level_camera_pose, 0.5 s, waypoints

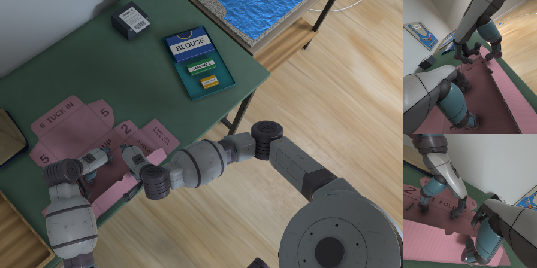R -88 1456 490, -8 99 15, -47 -17 87, 24, tips 24 28 132, 25 90 136, 8 54 93. L -209 1487 475, 0 100 1, -57 1 -82, 74, tips 22 -11 153, 30 -105 155, 5 -106 154. Base. Camera 1509, 11 91 39, 99 -11 0
R478864373492599515453483587024t500500500i500500500m500500500 L448872369500600501443501418074t500500500i500500500m500500500 B500500500

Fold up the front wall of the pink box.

R495851364491599508426488566041t498488513i498510511 L448876369500600499443499418081t499503501i499495499m501497501
